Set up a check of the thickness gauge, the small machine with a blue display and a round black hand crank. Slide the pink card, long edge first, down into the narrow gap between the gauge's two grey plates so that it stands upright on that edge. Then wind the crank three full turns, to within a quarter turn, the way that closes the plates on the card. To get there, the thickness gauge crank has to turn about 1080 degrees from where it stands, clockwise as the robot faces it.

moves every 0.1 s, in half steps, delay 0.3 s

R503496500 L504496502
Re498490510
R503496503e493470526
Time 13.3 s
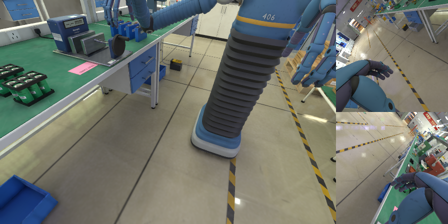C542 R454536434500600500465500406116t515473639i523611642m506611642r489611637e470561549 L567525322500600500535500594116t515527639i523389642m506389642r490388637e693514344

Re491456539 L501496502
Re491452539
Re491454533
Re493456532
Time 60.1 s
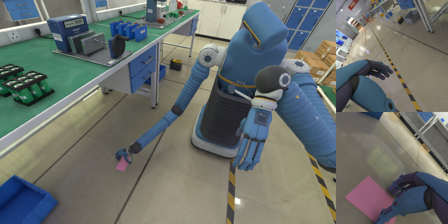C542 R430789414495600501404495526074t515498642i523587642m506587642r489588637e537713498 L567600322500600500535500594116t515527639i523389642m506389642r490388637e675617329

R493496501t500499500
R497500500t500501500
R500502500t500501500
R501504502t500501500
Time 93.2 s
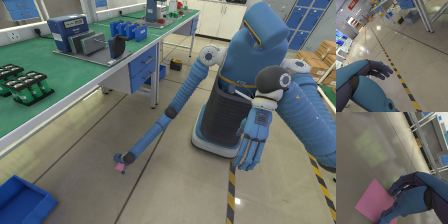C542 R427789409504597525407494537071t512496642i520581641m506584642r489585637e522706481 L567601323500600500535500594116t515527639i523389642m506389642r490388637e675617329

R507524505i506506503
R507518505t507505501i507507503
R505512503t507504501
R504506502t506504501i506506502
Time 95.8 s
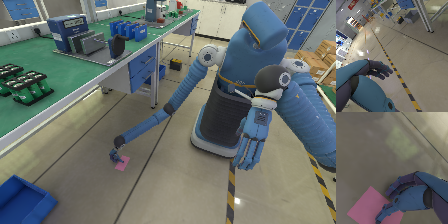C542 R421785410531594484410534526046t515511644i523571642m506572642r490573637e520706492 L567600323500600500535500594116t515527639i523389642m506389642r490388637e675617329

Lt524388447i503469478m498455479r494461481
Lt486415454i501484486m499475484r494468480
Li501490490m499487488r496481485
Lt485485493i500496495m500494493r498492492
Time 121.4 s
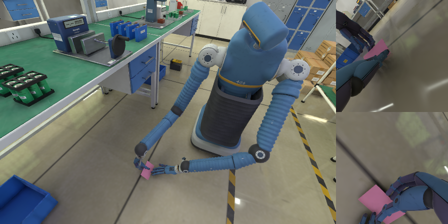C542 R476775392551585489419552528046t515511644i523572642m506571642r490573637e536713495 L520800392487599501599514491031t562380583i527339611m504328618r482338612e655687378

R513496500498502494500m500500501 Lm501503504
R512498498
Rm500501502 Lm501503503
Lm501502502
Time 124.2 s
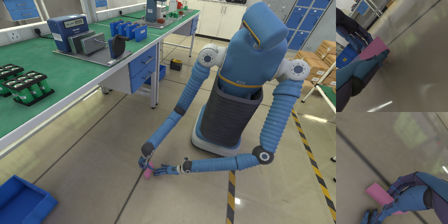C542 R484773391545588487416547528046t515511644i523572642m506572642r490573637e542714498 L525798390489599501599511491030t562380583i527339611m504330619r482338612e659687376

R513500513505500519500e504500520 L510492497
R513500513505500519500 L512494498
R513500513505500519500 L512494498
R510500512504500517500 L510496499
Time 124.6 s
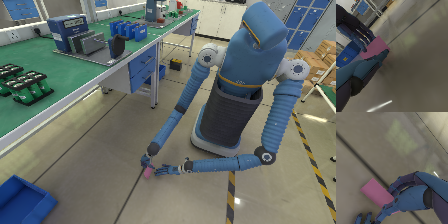C542 R486774394532594490411533530046t515511644i523572642m506572642r490573637e544715503 L528797389489599501599511491031t562380583i527339611m504328618r482338612e662687374

R510500509504498515500
R506500508503500510500
R505498506502500509500
hold
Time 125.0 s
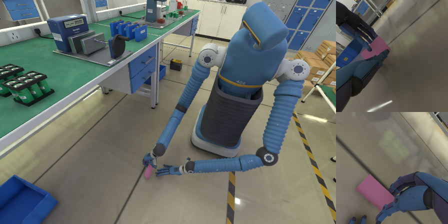C542 R488775396520598494407521531046t515511644i523572642m506572642r490573637e546715507 L530797389489599501599511491031t562380583i527339611m504328617r482338612e664687374

hold
L500496500
R500498500
Rt500501500i500499500m500498500r500498500
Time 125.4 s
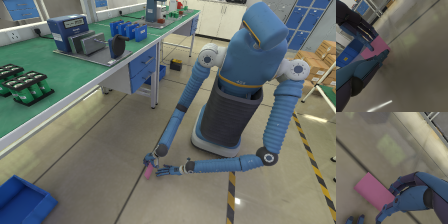C542 R488776397515599495406516530046t515511644i523572642m506572642r490573637e547715509 L530797389490599501599511491031t562380583i527339611m504328617r482338612e664687374

R502496499501500502500m500499500
R503496500t500505501i500497500m500498500r500495500
R500496503500500503500t500502500m500497500r500498500
R497496503501500504500t500504500i500496500m500495500r500496500
R496496501t500503500i500496500m500495500r500496500
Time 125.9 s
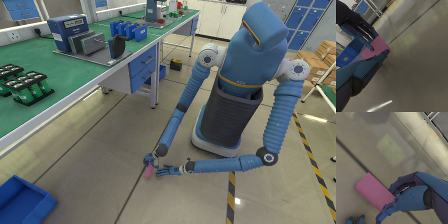C542 R488776397514599495406515531045t515511644i523572642m506571642r490571637e547715509 L530797389490599501599511491031t562380583i527339611m504328617r482338612e664687373

Rt500504500i500496500m500495500r500495500
R497498503500500503500t500504500i500496500m500496500r500496500
R496496501501500504500t500504500i500496500m500495500r500496500
R496496501t500504500i500496500m500496500r500496500
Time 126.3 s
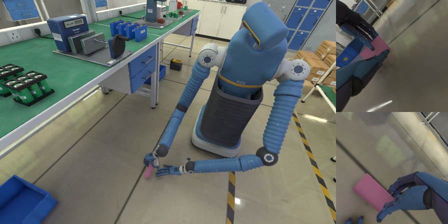C542 R488776398512599496406513531036t515516645i523567642m506566642r490567637e547715509 L530797389490599501599511491031t562380583i527339611m504328617r482338612e664687373

R497496500500500503500t500504500i500496500m500495500r500496500
R497498503500500503500t500504500i500496500m500496500r500496500
R497496503t500504500i500496500m500496500r500496500
R497496503503500503500t500504500i500496500m500496500r500496500
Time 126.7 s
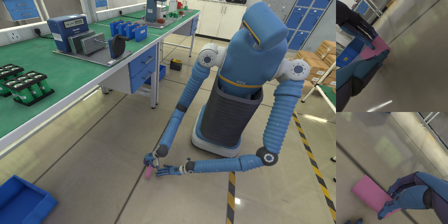C542 R487776398511599496406511531026t515520645i523562642m506560642r490561637e547715509 L530797389490599501599511491031t562380583i527339611m504328617r482338612e664687374

R497496503t500504500i500495500m500496500r500496500
R497496500500500503500t500504500i500495500m500496500r500496500
R496496501500500503500t500504499i500495500m500496500r500496500
Rt500504499i500495500m500495500r500495500
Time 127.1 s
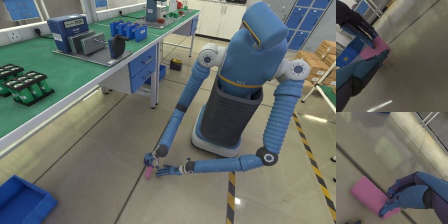C542 R486776398509600497405509531016t515525645i523557642m506555642r490556637e546715509 L530797389490599501599511491031t562380583i527339611m504328617r482338612e664687374

R497496503501500504500t500504499i500495500m500495500r500495500
Rt500505500i500495500m500495500r500495500
Rt500505499i500495500
Rt500504500i500499499m500499499r500495500
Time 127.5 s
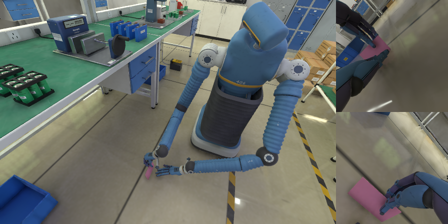C542 R485776398507600497405508531005t515530644i523551642m506550642r490551638e546715509 L530797389490599501599511491031t562380583i527339611m504328617r482338612e664687374

Rt500509500i499497498m500499499
Rt501514499i498495496m500497497r500497499
Rt501515499i498493497r500497499
Rm500496498r500497498
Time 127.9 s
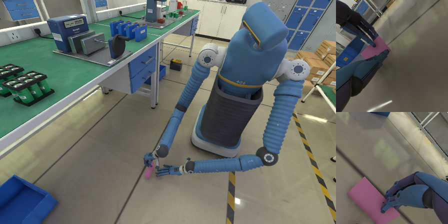C542 R485776399506600498405506531000t515533644i524548643m506547643r490547638e546715510 L530797389490599501599511491031t562380583i527339611m504328617r482338612e664687374

hold
hold
R500482500 L515478496
R500470500 L529456488
R500462500500500500500e489498499 L546434483
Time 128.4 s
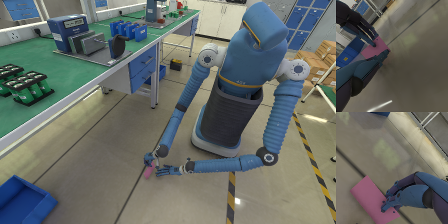C542 R485776399506600498405506531000t515535644i523548642m506546642r489545638e546715510 L530797389490599501599511491031t562380583i527339611m504328617r482338612e664687374

R502460499 L556422480
R499452498 L562412474502496499500e581470456
R496440495 L561408470502492499500e581472463
R495426494 L557408468502484499500e581484479
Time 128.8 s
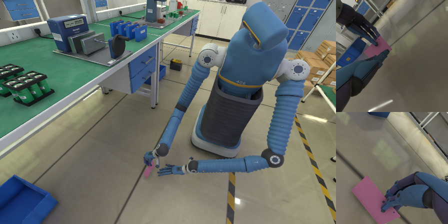C542 R485772398506600498405506531000t515535644i523548642m507546642r489544638e545715510 L535789387489599501599511490031t562380583i527339611m504328617r482338612e673685369

R495418494 L554412465502476499500e579496494
R494412492 L550410461503470497500
R495412491 L545410457502466496500
R496416493e476494478 L542414457502462496500
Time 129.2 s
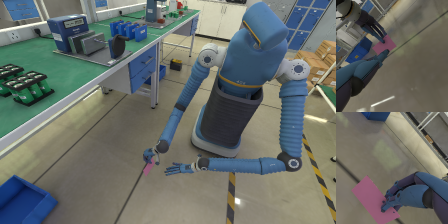C542 R484760398506600498405506531000t515535644i523548642m507546642r489544638e543714510 L548771381490599501599510497031t562380583i527339611m504328617r482338612e691681362

R495422494e475494479 L542416460500460497500
R495436494e481494480 L541416458500460497500
R497456497e487496485 L539416460502462496500
R499476498 L539414457502462496500
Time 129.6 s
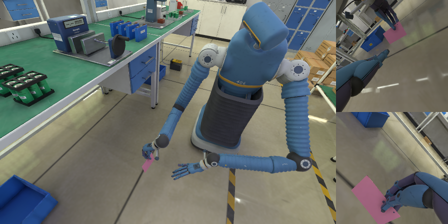C542 R483743396506600497405506531000t515535644i523548642m507546642r489544638e539713506 L558753372492600500597508521031t562380583i527339611m504328617r482338612e706681364

L541416458501462494500e519494497
R500494500 L539416460501462494500e513492494
Ri498492496m499497499 L539416457502462496500e509490492
L541416458502460496500e507488489
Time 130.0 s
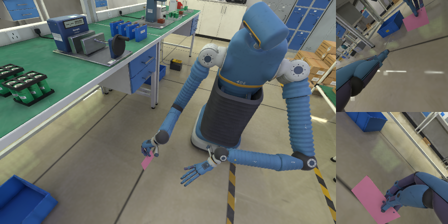C542 R483733395506600498405506531000t515535644i523548642m507546642r489544638e536713504 L567735363493600500587506548031t562380583i527339611m504328617r482338612e714681366

L539416460501460494500
L538414458501462494500
L538416458502462496500
L536420459500464497500e492482481
